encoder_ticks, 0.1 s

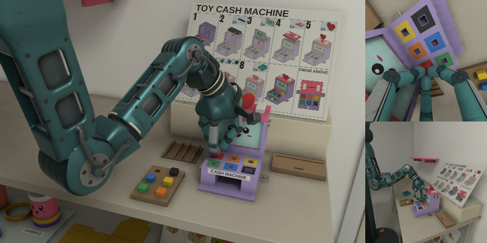R joints -17 5 119 -19 -81 -145, 471 95 80, 16 14 -98, -94 34 -11, 6, tips 0 -11 152, 10 6 152, -9 5 152. Torso joints 662. Base. Camera 31 -450 456, 49 77 -42, 85 -52 3
1857,2104,3407,1835,1131,404,6,0,-11,152,10,6,152,-9,5,152,662,0,0,2048

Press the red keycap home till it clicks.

1857,2098,3383,1834,1159,414,0,0,-9,151,7,4,151,-6,3,151,662,0,0,2048
